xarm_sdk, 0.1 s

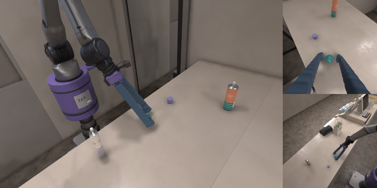R 702 101 974, 28 33 -90, 77 -64 0, 82. Camera 1163 -320 1552, -62 54 -57, 70 70 -11
arm.set_servo_cartesian([702.2, 101.3, 973.9, 179.7, -25.3, 50.4])
arm.set_gripper_position(365)

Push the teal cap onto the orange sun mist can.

arm.set_servo_cartesian([700.8, 101.7, 969.2, 179.6, -25.2, 50.4])
